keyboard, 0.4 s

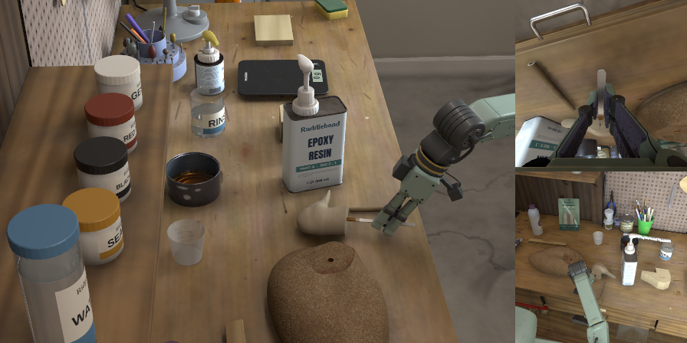R 241 1044 1262, -44 90 1, -19 -8 -98, 8. Base. Camera 1980, 0 59 81, 100 0 0

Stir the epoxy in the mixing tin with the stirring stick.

> f5 x8
